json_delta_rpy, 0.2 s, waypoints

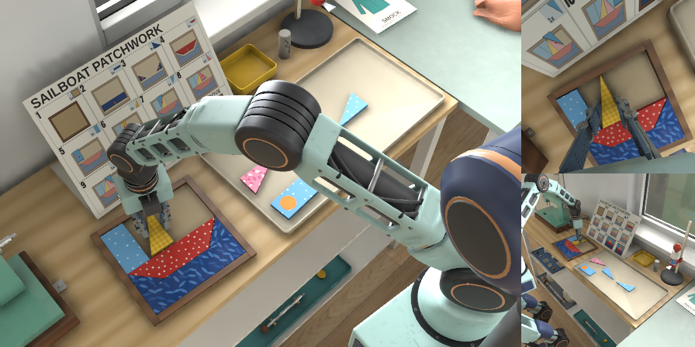R 552 288 42, 5 0 -100, -20 -98 -1, 32. Base. Camera -101 482 1177, 45 -33 -83, -59 -80 -1

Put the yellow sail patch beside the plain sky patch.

{"arm": {"position": {"x": -1.0, "y": 0.2, "z": -2.1}, "rotation": {"roll": 0.0, "pitch": 1.3, "yaw": 0.0}, "grip": 0.22}, "base": {"forward": -0.1, "left": 0.0, "turn_left": 0.0}}
